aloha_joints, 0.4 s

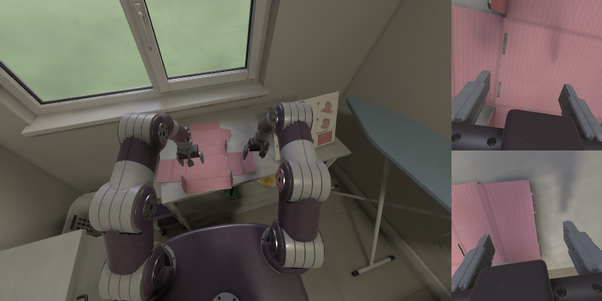R joints 9 40 23 80 12 37 -19, 509 -235 50, 2 13 -99, 1 -99 -13, 94. L joints -11 37 22 85 3 30 9, 509 92 63, 9 -4 -100, 0 -100 4, 94. Torso joints 635. Base. Camera 17 -13 755, 61 -9 -78, -14 -99 0
[-0.198, 0.654, 0.378, 1.487, 0.045, 0.527, 0.159, 1.00, 0.162, 0.706, 0.398, 1.399, 0.210, 0.651, -0.340, 1.00, 0.635, 0.000, 0.000, 0.000]

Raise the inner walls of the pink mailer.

[0.102, 0.676, 0.381, 1.462, 0.190, 0.616, -0.255, 1.00, 0.161, 0.707, 0.398, 1.399, 0.207, 0.648, -0.337, 1.00, 0.636, 0.000, 0.000, 0.000]
